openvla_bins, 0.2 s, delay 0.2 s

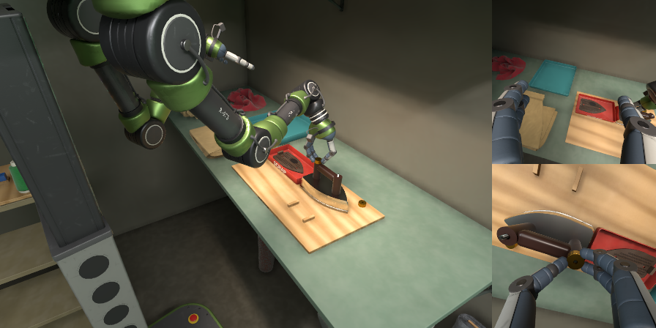R 259 -20 1113, 4 83 56, -80 -31 52, 16, tips 0 -17 145, 12 17 146, -12 17 146. L -31 -363 1125, 67 19 71, 61 41 -68, 126, tips 0 75 145, 12 -74 147, -12 -74 147. Base. Camera 1646, -4 -84 -55

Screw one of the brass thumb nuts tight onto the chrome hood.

128 128 128 126 81 97 44 128 125 128 128 131 128 128 131 129 128 128 128 128 128 128 255 128 128 128 128 128 128 128 128 128 128 128 128
